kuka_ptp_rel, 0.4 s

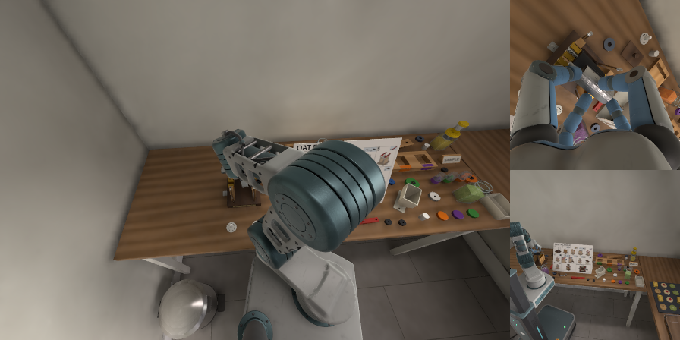R joints -60 11 -15 144 20 34 109, 399 285 189, 38 1 -93, 26 -96 10, 63, tips 0 -41 157, 20 0 151, 0 42 158, -20 0 151. Torso joints 586. Base. Head 10 55. Camera 11 176 767, 56 10 -82, 17 -98 0

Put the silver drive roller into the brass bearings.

PTP_REL {A1 -9.15, A2 12.40, A3 2.61, A4 2.11, A5 -1.98, A6 -5.68, A7 -0.84}
GRIP(48.6)
